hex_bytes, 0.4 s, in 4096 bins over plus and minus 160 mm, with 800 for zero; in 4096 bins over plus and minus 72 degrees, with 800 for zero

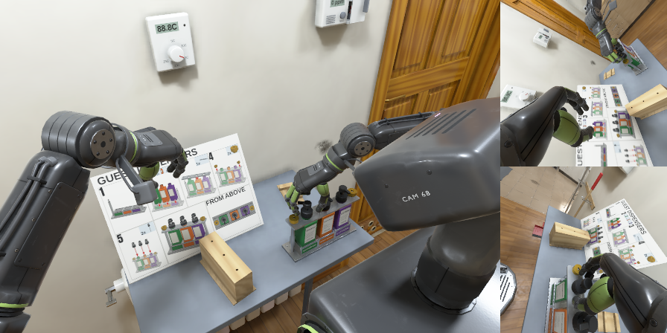R 130 569 602, 0 100 -1, -100 0 -2, 43, tips 15 18 124, 24 76 125, 6 76 125, -10 40 66, -21 40 59. L -182 357 478, -21 90 37, -68 14 -72, 31, tips 15 -24 124, 24 -70 125, 6 -70 125, -10 -40 66, -21 -39 60. Base. Camera 1625, -2 58 82, 100 4 0

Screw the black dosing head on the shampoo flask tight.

7E77F283180E809391C7A801897800800766800800775800800800800800800800800800800800800800ABE800800800800800800800800800800800800800800800800800800
